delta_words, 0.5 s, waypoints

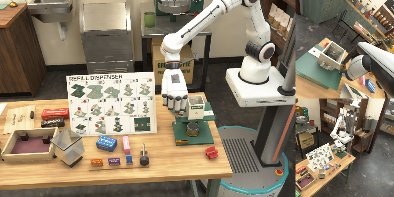R 119 785 934, 1 100 0, 5 0 -100, 10, tips 22 44 177, 22 86 179, 9 63 99, -14 59 88, -30 58 80. Base. Camera 940, -2 61 80, 100 3 0

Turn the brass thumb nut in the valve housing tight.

R right 1 tipaway 0 close 2t482502500i517498500m500500499r500500499l500500499 B500500500
